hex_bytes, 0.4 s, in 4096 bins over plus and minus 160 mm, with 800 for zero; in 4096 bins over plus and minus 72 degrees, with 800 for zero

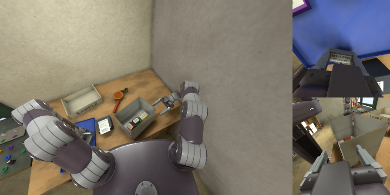R 91 701 407, -82 28 -50, -51 4 86, 94. L -456 827 205, 0 100 -1, 10 1 100, 66. Base. Camera 868, 0 80 60, 100 0 0

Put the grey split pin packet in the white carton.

8008008008008008000005DF9283A57FA801A114E7800800800
